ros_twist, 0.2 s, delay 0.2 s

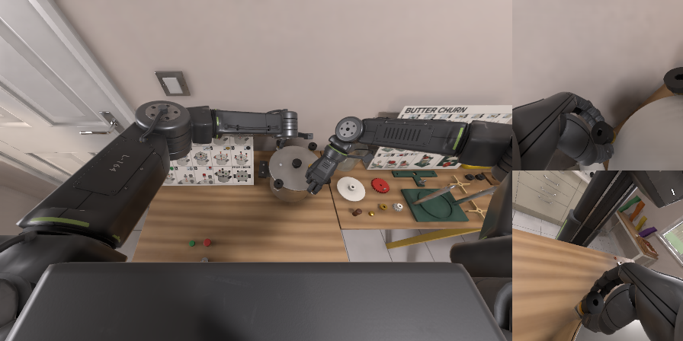R 380 -204 167, 0 0 -100, -73 69 0, 28, tips 13 19 105, 20 60 106, 5 60 105, -8 34 56, -18 33 50. L 571 -98 167, 0 0 -100, -100 2 0, 30, tips 13 -18 104, 20 -60 105, 6 -60 105, -8 -34 56, -18 -33 50. Base. Head 0 58. Camera 124 -2 679, 53 0 -85, 0 -100 0

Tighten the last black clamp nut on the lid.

right_twist: {linear: {x: -0.001, y: -0.002, z: -0.002}, angular: {x: 0.00, y: -0.01, z: -1.78}}
right_gripper: {position: 0.011}
right_thumb: {thumb_x: 0.003, thumb_y: 0.013, thumb_z: -0.001}
right_index: {index_x: -0.001, index_y: -0.010, index_z: -0.001}
right_middle: {middle_x: 0.000, middle_y: -0.008, middle_z: -0.001}
right_ring: {ring_x: 0.000, ring_y: 0.000, ring_z: -0.007}
right_little: {little_x: 0.003, little_y: 0.000, little_z: -0.006}
left_twist: {linear: {x: 0.002, y: 0.001, z: 0.002}, angular: {x: -0.01, y: 0.01, z: -1.74}}
left_gripper: {position: 0.011}
left_thumb: {thumb_x: 0.000, thumb_y: -0.014, thumb_z: -0.005}
left_index: {index_x: -0.001, index_y: 0.015, index_z: -0.001}
left_middle: {middle_x: 0.000, middle_y: 0.012, middle_z: -0.004}
left_ring: {ring_x: -0.003, ring_y: 0.000, ring_z: -0.007}
left_little: {little_x: 0.002, little_y: 0.001, little_z: -0.005}
cmd_vel: {linear: {x: 0.000, y: 0.000}, angular: {z: 0.00}}
head: {pan: 0.00, tilt: 0.00}
